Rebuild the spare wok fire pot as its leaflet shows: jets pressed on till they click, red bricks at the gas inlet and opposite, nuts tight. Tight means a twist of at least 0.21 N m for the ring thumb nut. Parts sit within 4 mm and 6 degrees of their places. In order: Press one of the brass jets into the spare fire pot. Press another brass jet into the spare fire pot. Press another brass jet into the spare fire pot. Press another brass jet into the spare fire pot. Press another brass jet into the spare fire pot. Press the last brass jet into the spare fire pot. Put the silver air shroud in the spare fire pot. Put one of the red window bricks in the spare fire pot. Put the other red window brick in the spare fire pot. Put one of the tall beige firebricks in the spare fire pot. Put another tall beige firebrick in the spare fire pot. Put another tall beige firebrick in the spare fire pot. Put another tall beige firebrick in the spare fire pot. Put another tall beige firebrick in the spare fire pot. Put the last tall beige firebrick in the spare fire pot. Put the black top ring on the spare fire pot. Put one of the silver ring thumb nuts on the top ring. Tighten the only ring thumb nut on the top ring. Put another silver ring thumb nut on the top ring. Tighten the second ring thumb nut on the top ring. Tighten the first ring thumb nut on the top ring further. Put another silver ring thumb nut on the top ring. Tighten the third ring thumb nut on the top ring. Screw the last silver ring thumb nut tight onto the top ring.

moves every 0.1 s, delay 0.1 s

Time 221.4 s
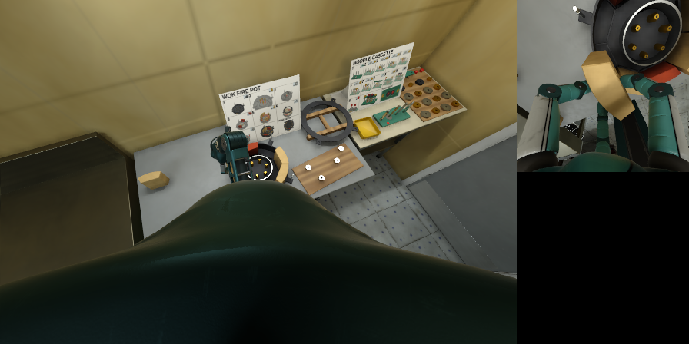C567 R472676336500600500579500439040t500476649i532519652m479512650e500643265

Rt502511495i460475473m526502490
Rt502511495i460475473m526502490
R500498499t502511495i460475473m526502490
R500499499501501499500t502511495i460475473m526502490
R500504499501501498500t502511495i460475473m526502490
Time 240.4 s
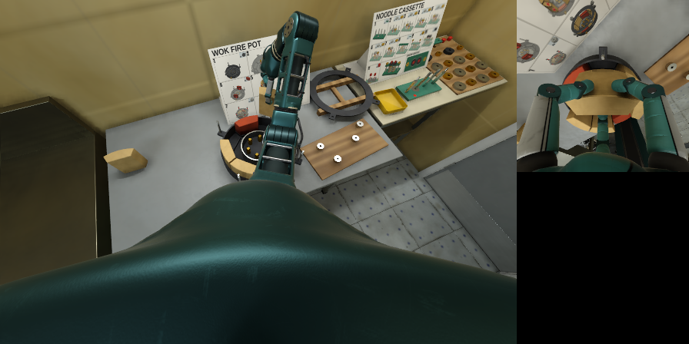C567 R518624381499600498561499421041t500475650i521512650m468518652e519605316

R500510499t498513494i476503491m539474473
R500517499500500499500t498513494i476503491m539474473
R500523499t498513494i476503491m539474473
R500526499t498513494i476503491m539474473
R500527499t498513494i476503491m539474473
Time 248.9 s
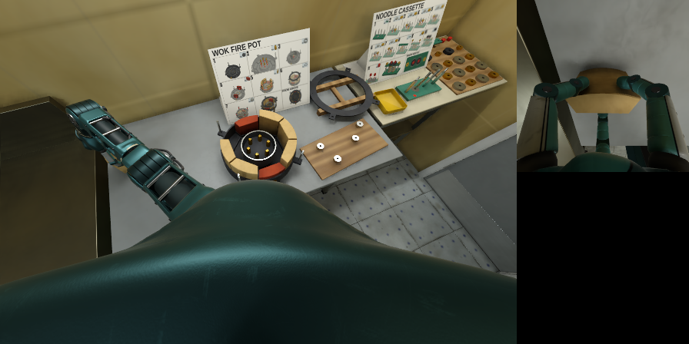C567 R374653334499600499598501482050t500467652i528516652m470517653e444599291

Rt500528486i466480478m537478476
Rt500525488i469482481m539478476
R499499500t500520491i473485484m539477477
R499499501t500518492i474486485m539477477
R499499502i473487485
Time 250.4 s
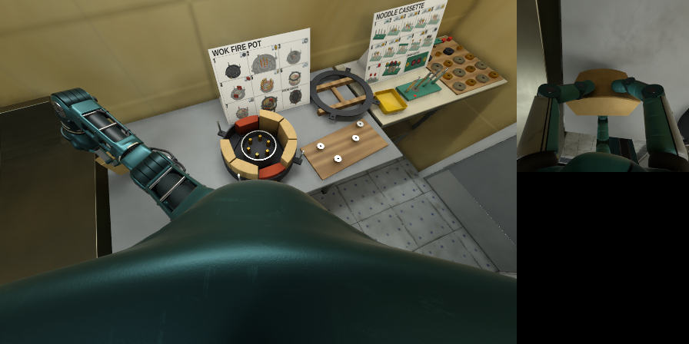C567 R376640328500600500600500510040t500476649i521512650m468519653e445601291

R510452474499472500500t499516492i473493485
R509458477499476499500t499516492i473493485
R508464482499480499500t499516493i473494486m540476475
R506475487499486499500t499515493i473494486
R504483492499491500500t499515493i473495486
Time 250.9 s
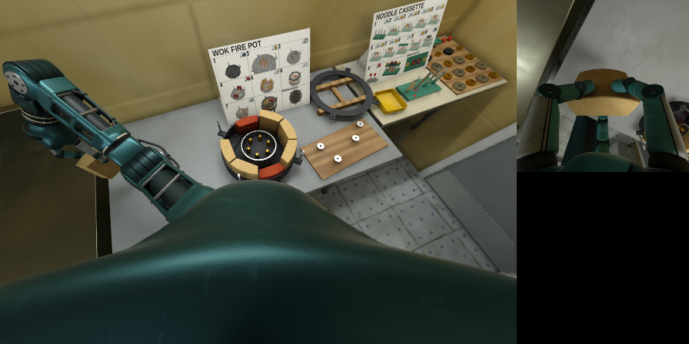C567 R381620317500600500587500550040t500476649i521512650m468519652e442596291

R502490495499495500500t499515493i473495486
Rt499515493i473496486
Rt499514494i473496487
Rt499514494i473496487
Rt499514494i473497487
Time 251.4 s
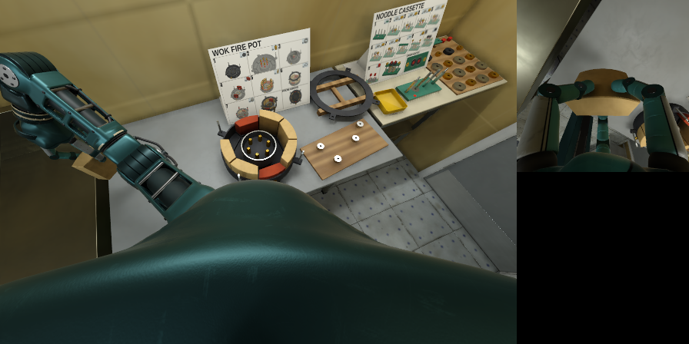C567 R381618315500600500583501555040t500476649i521512650m468519652e442595291

Rt499514493i473497487m540476474
R501497499500500499500t499514493i474498487
R502496498t499514494i474498488
Rt498513494i474499488
R501497499t498513494i474499488
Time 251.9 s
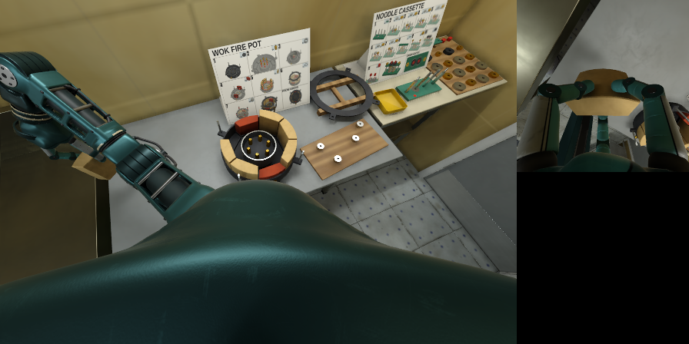C567 R382617315500600500583500555040t500476649i521512650m468519652e442594291

Rt498513494i474500488m540476474
Rt498513494i474500488m540476474
R501494500t498513495i474501489m541476474
R501488500t498512495i474501489e500490500
R501479499t498513495i474502489m540476474e500482500
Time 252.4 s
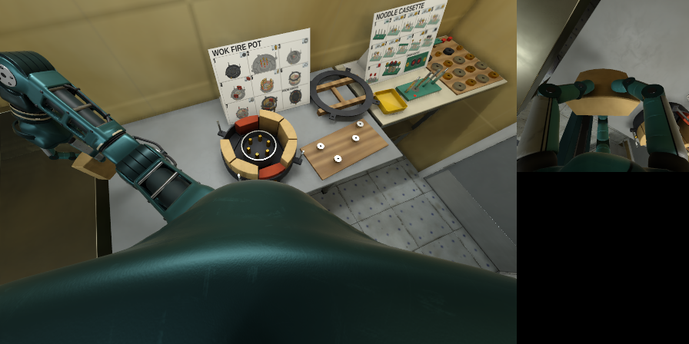C567 R382617315500600500583500555040t500476650i521512650m468519652e441594291

R501473499t498513494i474502488m540476473e499476500
R501472499t498513494i474502489m540476474e499476501
R501476499t498513494i474502489m540476474e499479501
R501483499t498513494i474502489m540476473e500483500
R501490500t498513494i474502489m540476473e502488499
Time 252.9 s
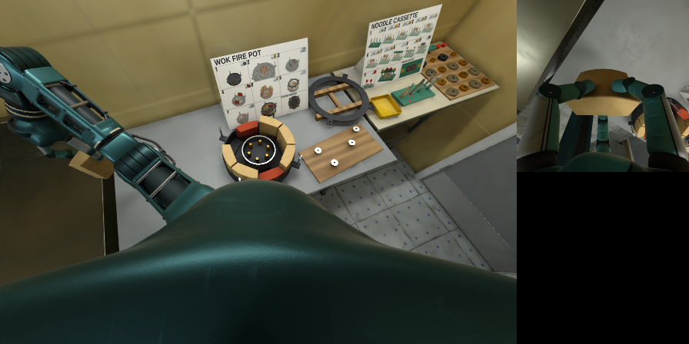C567 R381615315500600500583500555040t500476650i521512650m468519652e441594292

Rt498513494i474502489m540476473
Rt498513494i474502489m540476473
R501497499t498513494i474502489m540476473
Rt498513494i474502489m540476473
Rt498513494i474502489m540476473
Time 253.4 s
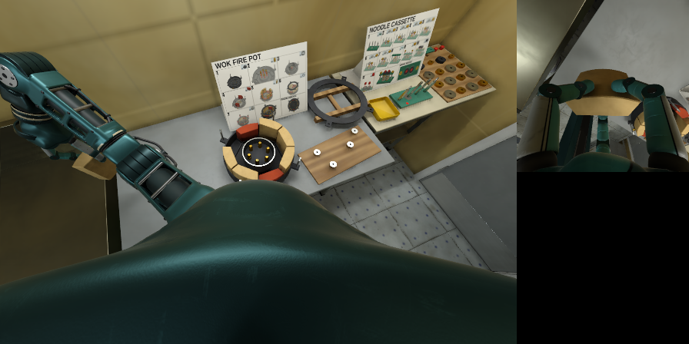C567 R382618315500600500583500555040t500476650i521512650m468519652e442594291

Rt498513494i474502489m540475473 B500500495
Rt498513494i474502489m540475473 B500500487
Rt498513494i474502489m540475473 B500500476
R502497501t498513494i474502489m540475473 B500500467
Rt498513494i474502489m540475473 B500500458
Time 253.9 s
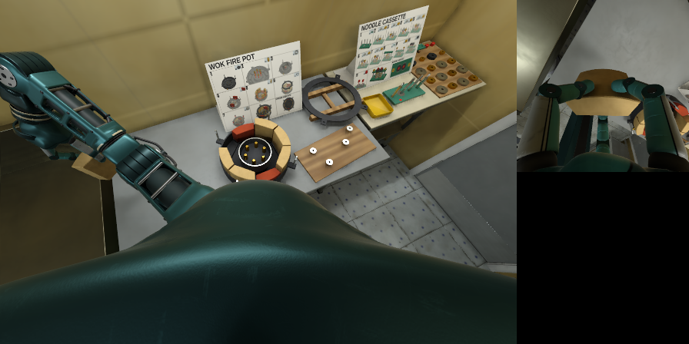C567 R382618315500600500583500555040t500476650i521512650m468519652e441594291

R502497501t498513494i474502489m540475473 B500500449
Rt498513494i475502490m540475473 B500500442
R502496500500501500500t498513494i475502490m540475473 B500500435
Rt498513494i475502490m540475473 B500500429
R502497500t498513494i475502490m540475473 B500500424
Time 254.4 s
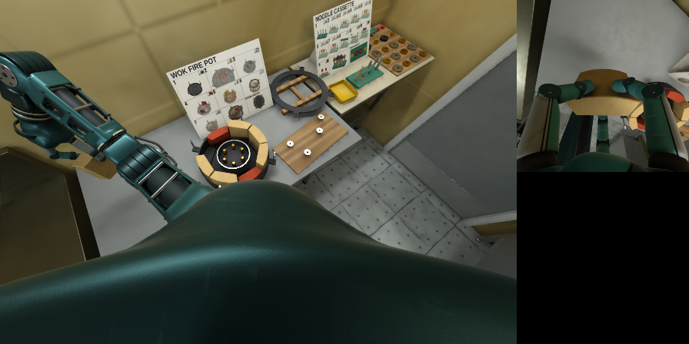C567 R382617315500600500584500554040t500476650i521512650m468519652e440594290

Rt498513494i475502490m540475473 B500500420
Rt498513494i475502490m540475473 B500500417
Rt498513494i475502490m540475473 B500500415
Rt498513494i475502490m540475473 B500500415
Rt498513494i475502490m540475472 B500500416
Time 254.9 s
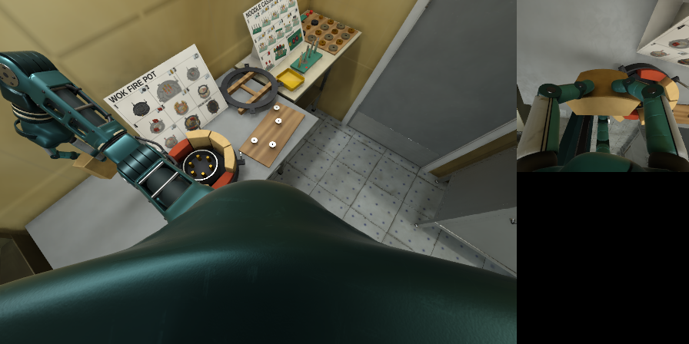C567 R382618316500600500584500554040t500476650i521512650m468519652e440594290

Rt498513494i475502490m540475472 B500500417
Rt498513494i475502490m540475472 B500500420
Rt498513494i475502490m540475472 B500500424
Rt498513494i475502490m540475472 B500500429
Rt498513494i475502490m540475472 B500500435
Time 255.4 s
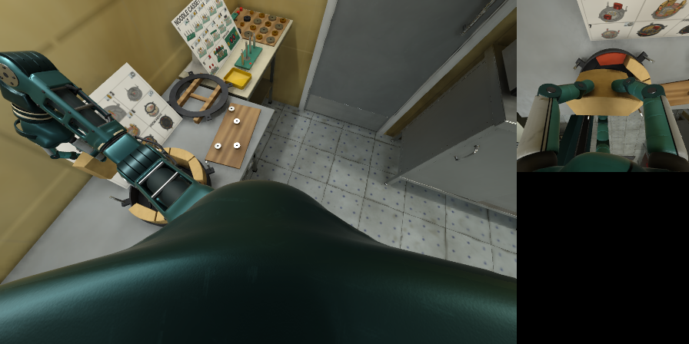C567 R382618315500600499584500554040t500476650i521512650m468519652e440594290

Rt498513494i475503490m540475472 B500500442
Rt498513494i475503490m540475472 B500500450
Rt498513494i475503490m540475472 B500500458
R500497498t498513494i475503490m540475472 B500500467
Rt498513494i475503490m540475472 B500500477
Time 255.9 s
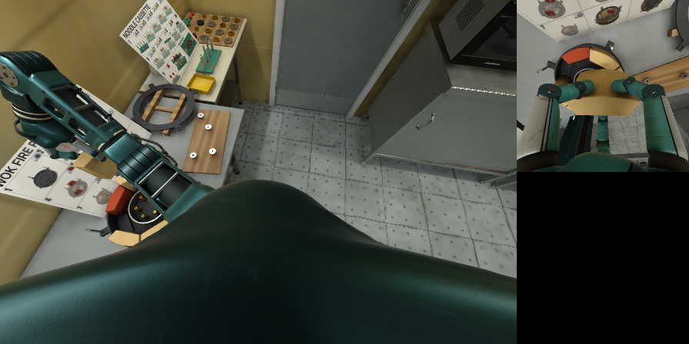C567 R382617315500600500584500554040t500476650i521512650m468519652e442594292

Rt498513494i475503490m540475472 B500500487
R500497498500499500500t498513494i475503490m540475472 B501500495
Rt498513494i475503490m540475472 B507500500
Rt498513494i475503490m540475472 B515500501
Rt498513494i475503490m540475472 B525500501
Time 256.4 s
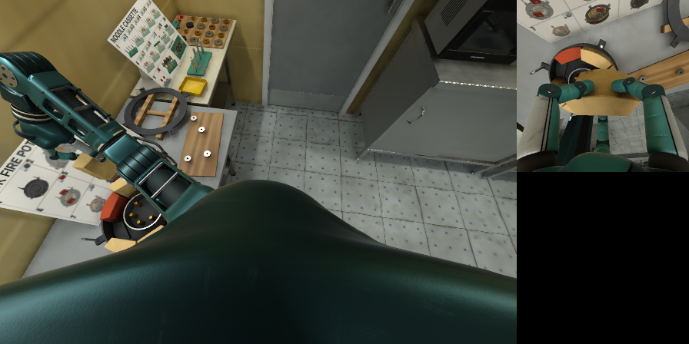C567 R381617315500600500583500555040t500476650i521512650m468519652e442595292

R501498504t498513494i475503490m540475472 B534500500
Rt498513494i475503490m540475472 B543500500
Rt498513494i475503490m540475472 B551500500
Rt498513494i475503490m540475472 B557500501
Rt498513494i475503490m540475472 B562500501
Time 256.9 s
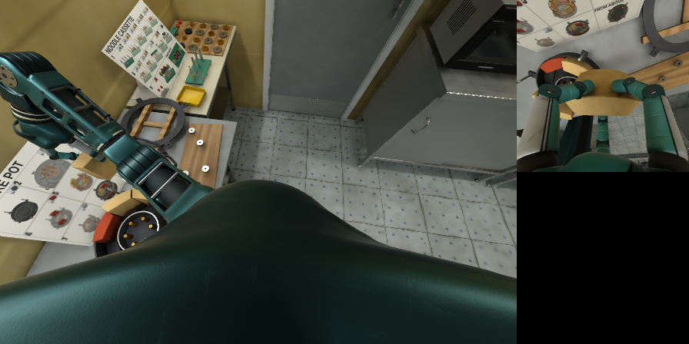C567 R381617315500600500583500555040t500476650i521512650m468519652e442594289

Rt498513494i475503490m540475472 B567500501
Rt498513494i475503490m540475472 B570500500
Rt498513494i475503490m540475472 B572500500
Rt498513494i475503490m540475472 B573500500
Rt498513494i475503490m540475472 B573500501
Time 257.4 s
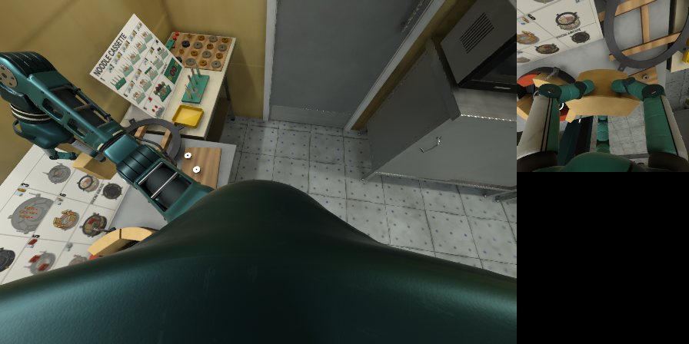C567 R381617315500600500583500555040t500476650i521512650m468519652e442594291

Rt498513494i475503491m540475472 B571500501
Rt498513494i475503491m540475472 B567500500
Rt498513494i475503490m540475472 B563500500
Rt498513494i475503490m540475472 B558500500
Rt498513494i475503490m540475472 B551500501
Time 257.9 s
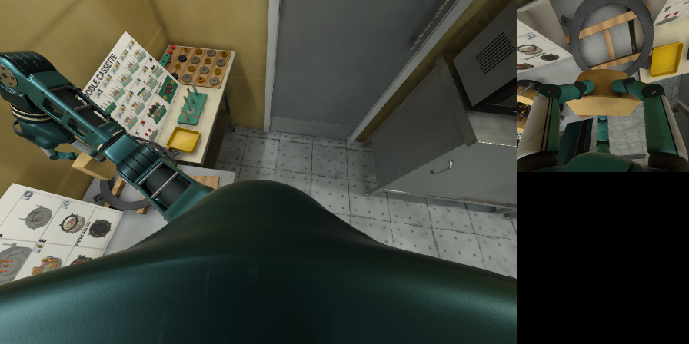C567 R381618315500600499583500555040t500476650i521512650m468519652e442594288

Rt498513494i475503490m540475472 B543500500
Rt498513494i475503490m540475472 B535500500
Rt498513494i475503490m540475472 B526500500
Rt498513494i475503490m540475472 B517500500
Rt498513494i475503490m540475472
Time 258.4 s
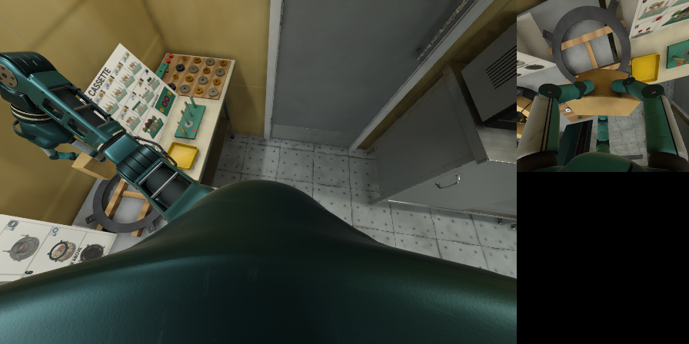C567 R381618315500600499583500555040t500476650i521512650m468519652e442594290

Rt498513494i475503490m540475472 B502500504
Rt498513494i475503490m540475472 B499500512
Rt498513494i475503490m540475472 B500500522
R500497499t498513494i475503490m540475472 B500500531
Rt498513494i475503490m540475472 B500500540
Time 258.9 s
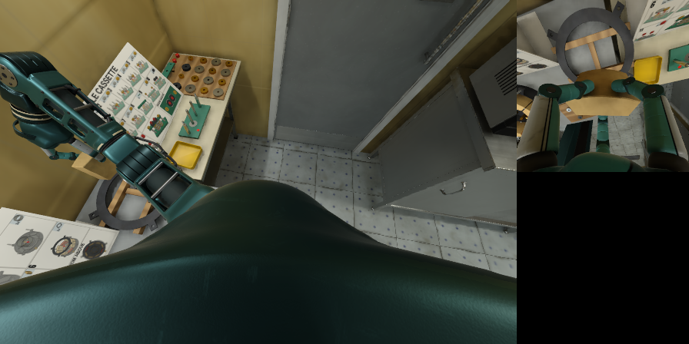C567 R381617315500600500583500555040t500476650i521512650m468519652e442594292

R500497499t498513494i475503490m540475472 B500500548
Rt498513494i475503490m540475472 B500500556
Rt498513494i475503490m540475472 B500500563
Rt498513494i475503490m540475472 B500500570
R500497499t498513494i475503490m540475472 B500500574
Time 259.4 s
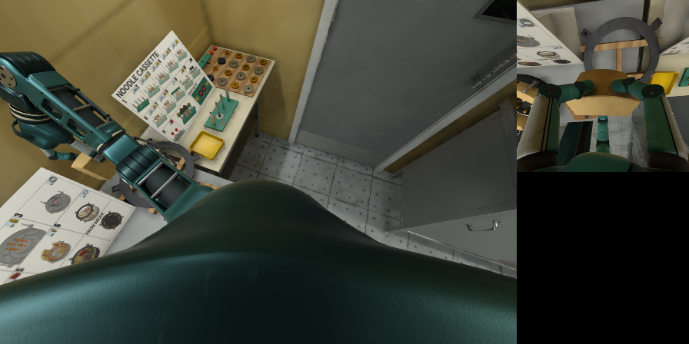C567 R381617315500600500583500555040t500476650i521512650m468519652e443594293

Rt498513494i475503490m540475472 B500500578
R501497499t498513494i475503490m540475472 B500500582
Rt498513494i475503490m540475472 B500500585
R501497498t498513494i475503490m540475472 B500500586
Rt498513494i475503490m540475472 B500500586
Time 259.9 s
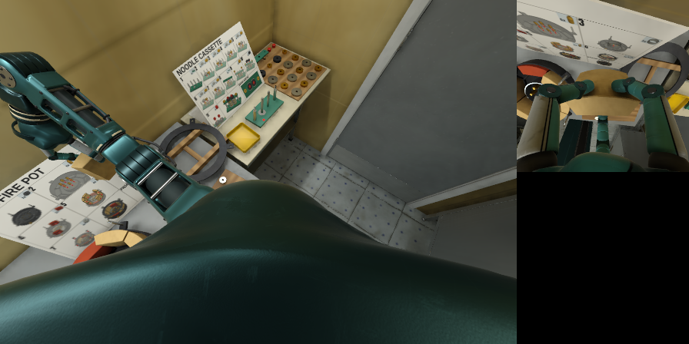C567 R381617315500600500583500555040t500476650i521512650m468519652e444594293

Rt498513494i475503490m540475472 B500500585
Rt498513494i475503490m540475472 B500500583
Rt498513494i475503490m540475472 B500500580
Rt498513494i475503490m540475472 B500500576
Rt498513494i475503490m540475472 B500500572
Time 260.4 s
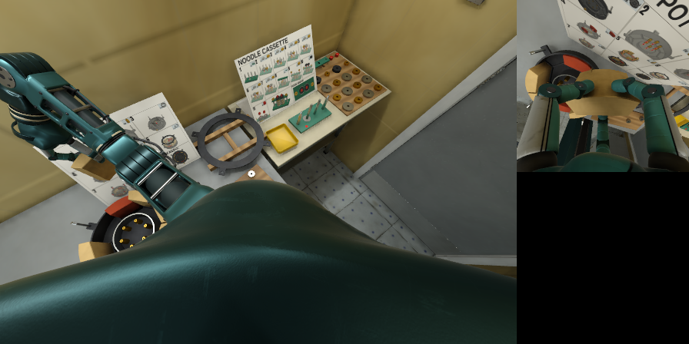C567 R381618314500600500583500555040t500476650i521512650m468519652e441594291

R502497500t498513494i475503490m540475472 B500500566
Rt498513494i475503490m540475472 B500500558
Rt498513494i475503490m540475472 B500500550
Rt498513494i475503490m540475472 B500500543
R502496500t498513494i475503490m540475472 B500500535
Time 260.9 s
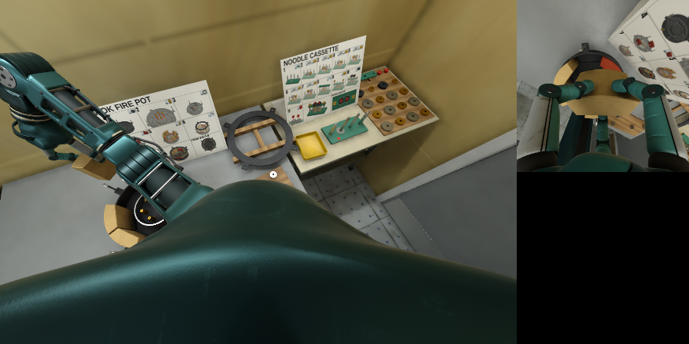C567 R381618315500600500583500555040t500476650i521512650m468519652e443594292

Rt498513494i475503490m540475472 B500500525
R502497501t498513494i475503490m540475472 B500500515
Rt498513494i475503490m540475472 B500500507
R502497501t498513494i475503490m540475472
Rt498513494i475503490m540475472
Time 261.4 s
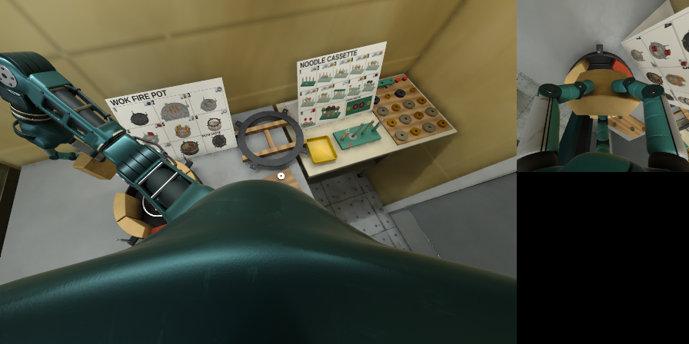C567 R381618315500600500583500555040t500476650i521512650m468519652e442594291

Rt498513494i475503490m540475472
Rt498513494i475503490m540475472
Rt498513494i475503490m540475472
Rt498513494i475503490m540475472
Rt498513494i475503490m540475472
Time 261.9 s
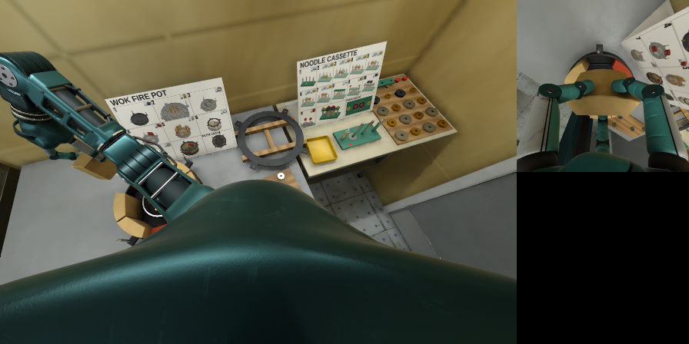C567 R381618315500600500583500555040t500476650i521512650m468519652e442594291

Rt498513494i475503490m540475472
Rt498513494i475503490m540475472
Rt498513494i475503490m540475472
R501500499t498513494i475503490m540475472
R500505498t498513494i475503490m540475472
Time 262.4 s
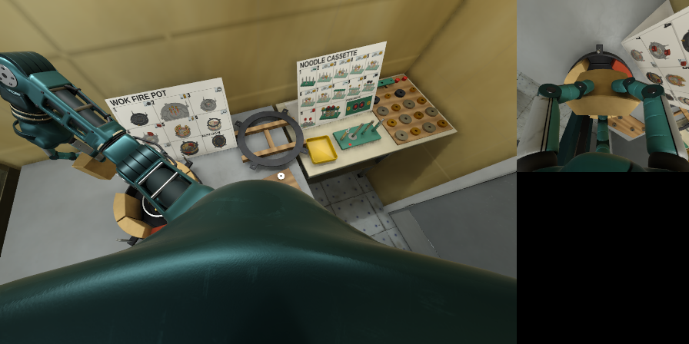C567 R381618315500600500583500555040t500476650i521512650m468519652e442594291

R500513497500500499500t498513494i475503490m540475472
R499522496499499499500t498513494i475503490m540475472
R499529495499499498500t498513494i475503490m540475472
R498530494t498513494i475503490m540475472
R498525495t498513494i475503490m540475472
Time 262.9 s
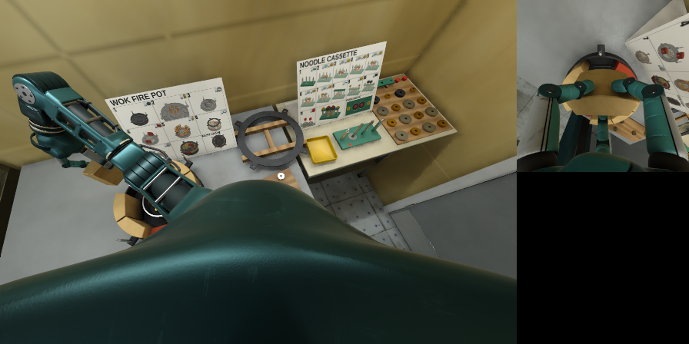C567 R381629313502600499583499556040t500476650i521512650m468519652e443599289

R499517496t498513494i475503490m540475472
R500509498t498513494i475503490m540475472
R501502498499500499500t498513494i475503490m540475472
Rt498513494i475503490m540475472
Rt498513494i475503490m540475472
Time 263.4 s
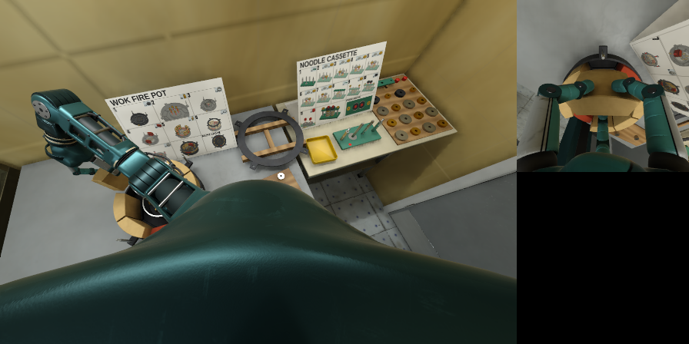C567 R380637312503600498583499556040t500476650i521512650m468519652e444603287

Rt498513494i475503490m540475472
Rt498513494i475503490m540475472
Rt498513494i475503490m540475472
Rt498513494i475503490m540475472
R501497500t498513494i475503490m540475472
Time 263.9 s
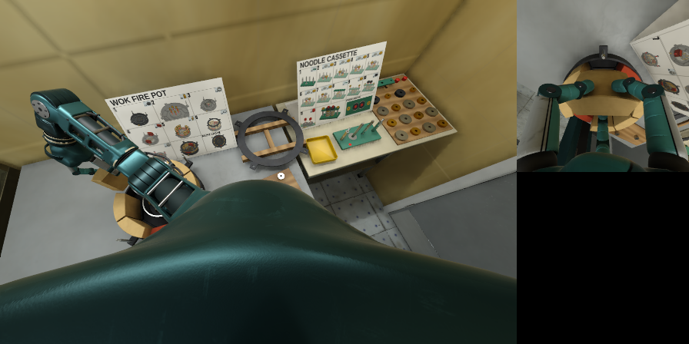C567 R380637312503600498583499556040t500476650i521512650m468519652e444602288

Rt498513494i475503490m540475472
Rt498513494i475503490m540475472
R501498500t498513494i475503490m540475472
R501500500t498513494i475503490m540475472
R500505500500499500500t498513494i475503490m540475472
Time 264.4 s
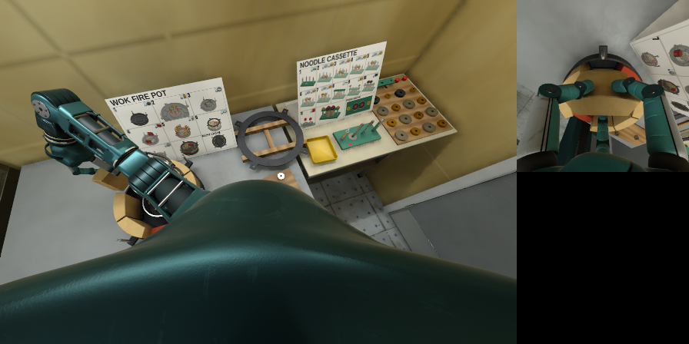C567 R380637312503600498583499556040t500476650i521512650m468519652e444602288

R500512500t498513494i475503490m540475472
R501519500t498513494i475503490m540475472
R501524500t498513494i475503490m540475472
R501526500t498513494i475503490m540475472
R501528499t498513494i475503490m540475472
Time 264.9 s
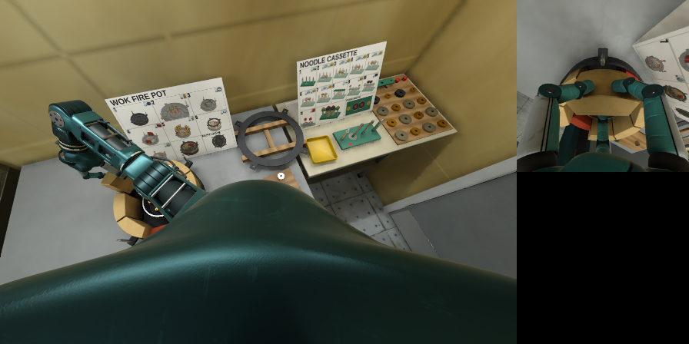C567 R380647313503600498582499557040t500476650i521512650m468519652e445605287

R501527499t498513494i475503490m540475472
R501525500t498513494i475503490m540475472
R501522500t498513494i475503490m540475472
R501518500t498513494i475503490m540475472
R500511499t498513494i475503490m540475472
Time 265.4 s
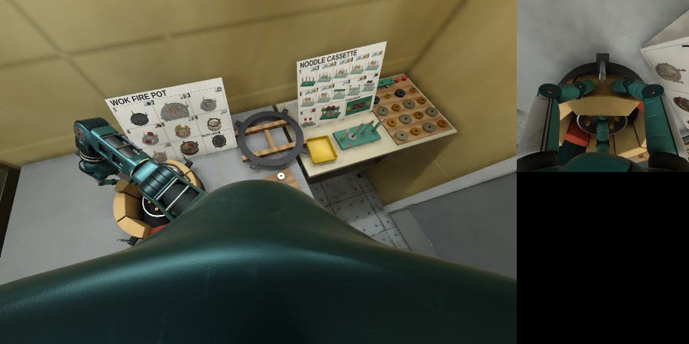C567 R380662312503600498582499557040t500476650i521512650m468519652e447608285

R500505499t498513494i475503490m540475472
R501502500t498513494i475503490m540475472
R501499500t498513494i475503490m540475472
Rt498513494i475503490m540475472
Rt498513494i475503490m540475472
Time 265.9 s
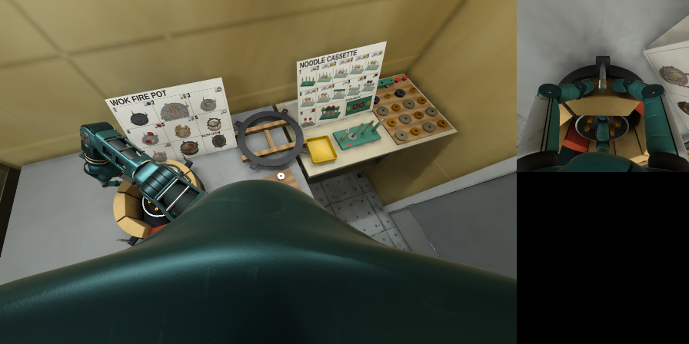C567 R380665313502600498582499557040t500476650i521512650m468519652e447609285

Rt498513494i475503490m540475472
Rt498513494i475503490m540475472
Rt498513494i475503490m540475472
R501500500500500500500t499506497i488499496m523485490
R501499500t500500501i499500500m501500500
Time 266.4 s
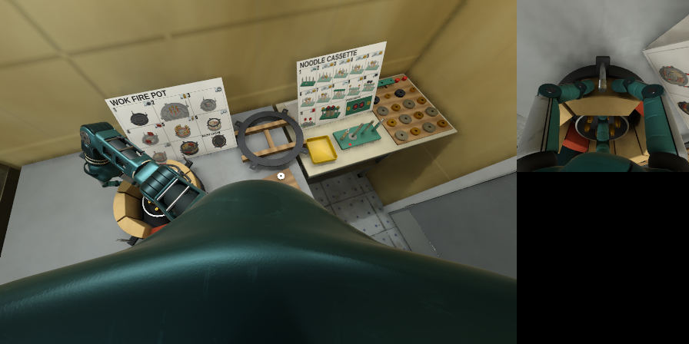C567 R380665313502600498582499557040t500476650i521512650m468519652e447609285

Rt500499500i501501500m499500500
R500498499t500499500i502501500
R500496499t500498500i502501500m500500499
R501491499t500497500i502501500m499500500
R501481500t500489501i509505501m496503500
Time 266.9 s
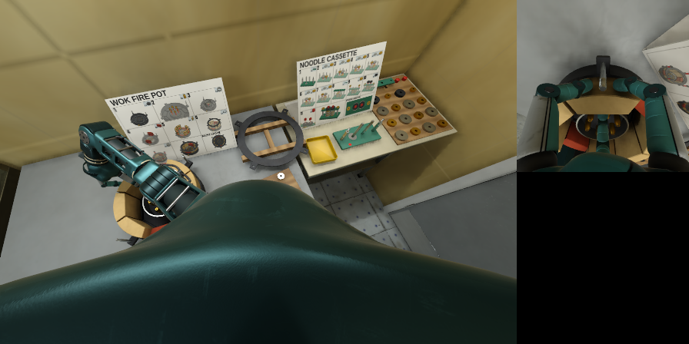C567 R380664312502600498582499557046t500473650i523514650m465520652e447609285

R501471500t500488501i512507501
R502463502t500491502i509505502m498501500
R506459504501501500500m501500500
R513460509502503501500t500493501i506503501m496502500
R523468514504504501500t500488500i510506500m491505500
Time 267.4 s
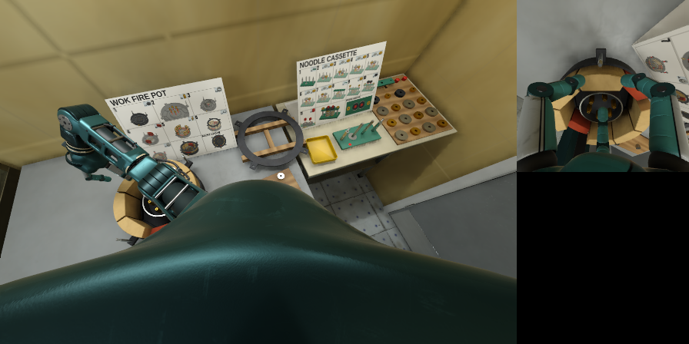C567 R381646314502600499583499556066t500460652i535520652m462522652e446607287

R533478520506505502500t500484500i514508500m487508500
R540487526507506502500t500483500i515509500m485509500
R545494530508507503500t500483500i516509500m484509500
R548497531508507503500t500484500i515508500m486508500
R549497531508507503500m492505500
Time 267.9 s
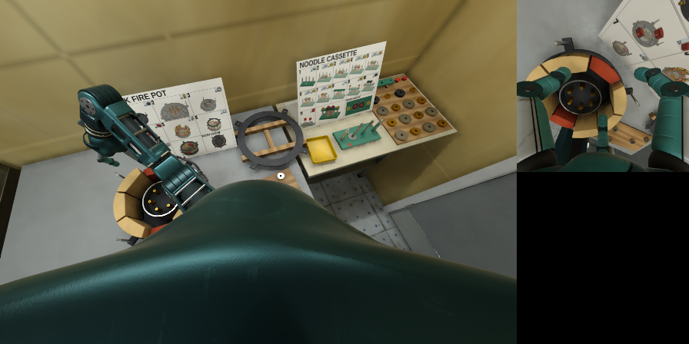C567 R398638325497599510588498548108t500438653i553530653m444532653e456615290

R548497531509507503500m498501500
R548497531509507504500
R548497531508507504500
R548497532508507504500
R548497532508507504500
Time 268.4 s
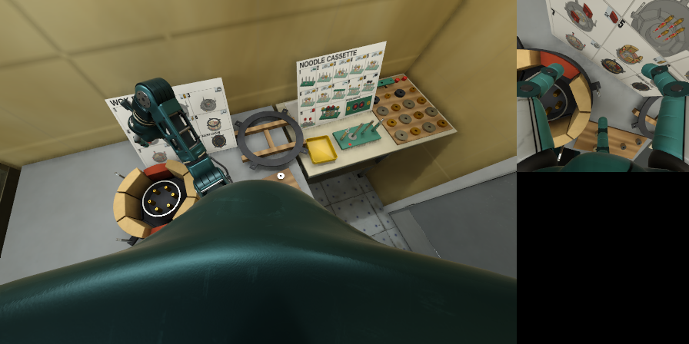C567 R425636343491596527594499535128t500428653i562536653m437536653e472624292

R548497531508507505500
R548497531508507505500
R548497531509507506500
R548498531509507506500
R548497531508507506500
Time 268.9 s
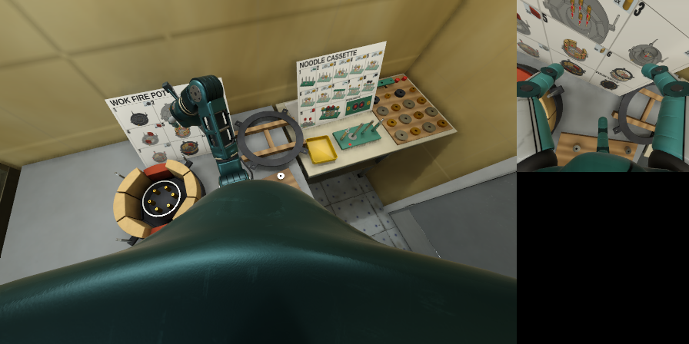C567 R450634360486590542597504523128t500428653i562536653m437536653e488628294

R549497531508507506500
R548497532508507506500
R548498532508506506500
R548497532508506507500
R548497531508506507500
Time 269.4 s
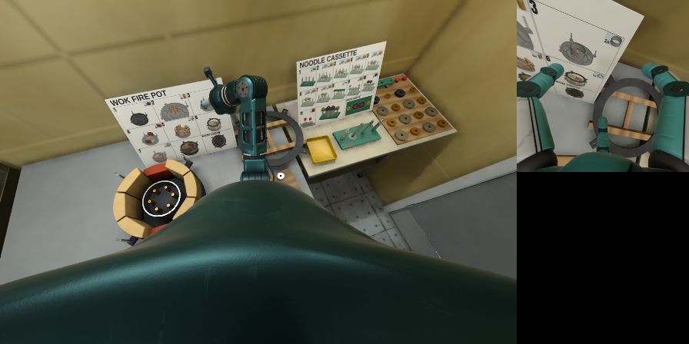C567 R475633377482581556598513513128t500428653i562536653m437536653e502629295

R545500529507506507500
R540506526506505506500
R532514520505504505500
R523522515504503503500
R513528509503502502500
